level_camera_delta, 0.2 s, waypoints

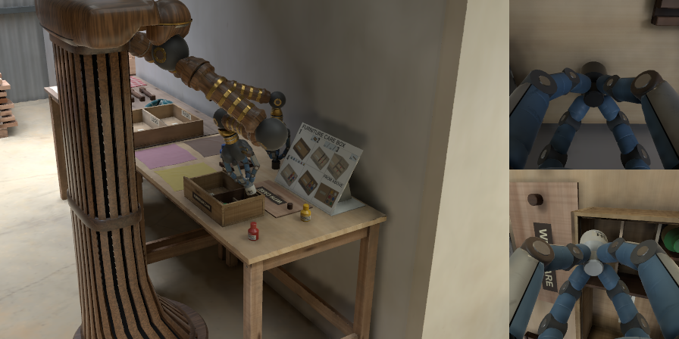R -22 1038 2367, 32 95 4, -93 31 22, 19, tips 0 -19 178, 18 0 179, 0 19 178, -20 0 179. L 113 1129 2864, 0 100 0, -98 0 21, 19, tips 0 17 179, 19 0 178, 0 -21 179, -20 0 178. Base. Camera 2045, 0 39 92, 100 -1 0

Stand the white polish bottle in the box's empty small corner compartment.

R500513500500500500485t500510494i483500490m499484492r518500490 L500500500500500500485t500488494i484498492m499519489r517501491 B500500500
